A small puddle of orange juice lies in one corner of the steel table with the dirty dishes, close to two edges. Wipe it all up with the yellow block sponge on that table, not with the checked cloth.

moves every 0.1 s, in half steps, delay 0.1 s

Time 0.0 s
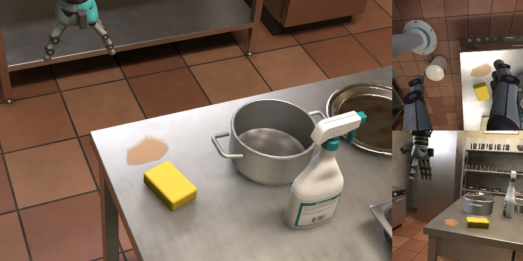C543 R453699517500600500592500539106t500436622i519562623m500562623r481562623

hold
R514508485500498498500t500503500i500496500m500496500r500496500
R534518466500494496500t500507500i500493500m500493500r500493500
R552528447499492494500t500510500i500490500m500490500r500490500
R563532437499490490500t500511499i500490499m500490499r500490499
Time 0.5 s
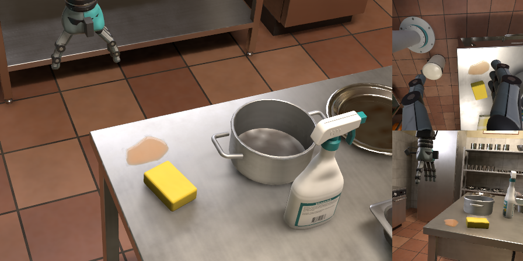C543 R458702512502600500591498542101t500441622i519557624m500557624r481557624

R570534431499488490500t500504501i500499500m500499500r500499500
R570534431499488490500t500515502i500493501m500493501r500493501
R570538431501488490500t500498500i500499500m500499500r500499500
R568538431501488490500t500500499i500497500m500497500r500497500
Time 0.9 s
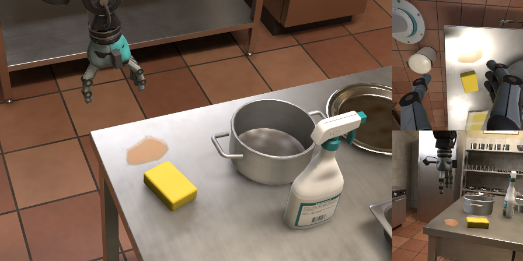C543 R474710497509600500587492549084t500451624i519550624m500550624r481550624

R568542433501488492500t500498498i500502499m500502499r500502499
R566546435501488492500t500513500i500494500m500494500r500494500
R563554437501488494500t500499499i500500499m500500499r500500499
R561558440500488498500t500504500i500498500m500498500r500498500
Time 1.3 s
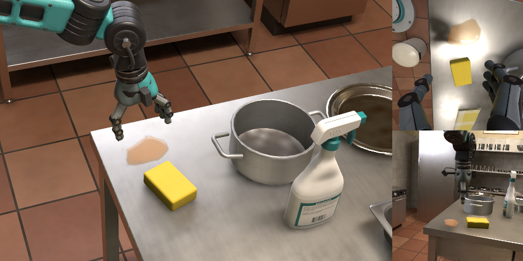C543 R489719483515599502581486557079t500453623i519547623m500547623r481547623

R552552449500490500500t500495499i500502500m500502500r500502500
R538540462500492498500t500497499i500502500m500502500r500502500
R523526476500494498500
R509512491
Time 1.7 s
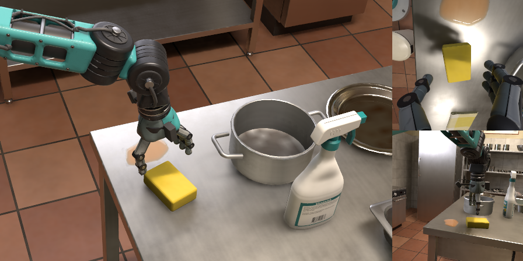C543 R499730473515599504577486563082t500451622i519548623m500548623r481548623

hold
hold
R500504500
R504522500
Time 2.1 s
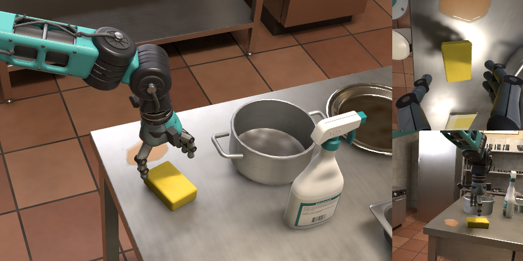C543 R500730473515599504576486563084t500450622i519549623m500549623r481549623

R510542499
R510550499
R508550501t500503500i500498500m500498500r500498500
R508544501t500507500i500495500m500495500r500495500
